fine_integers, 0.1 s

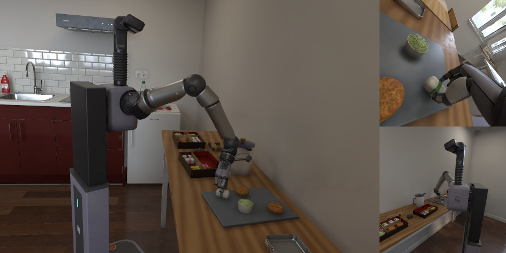R 264 -534 44, 0 0 -100, -90 -44 0, 18, tips 13 18 104, 13 60 105, 5 36 59, -8 35 52. Base. Camera -490 -1211 557, 61 75 -25, 78 -62 7
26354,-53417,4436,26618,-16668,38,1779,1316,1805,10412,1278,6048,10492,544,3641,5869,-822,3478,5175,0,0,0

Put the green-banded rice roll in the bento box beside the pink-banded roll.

26310,-53407,6839,26619,-16666,43,289,1348,2101,10361,1304,5754,10441,541,3640,5893,-820,3488,5170,2,2,0
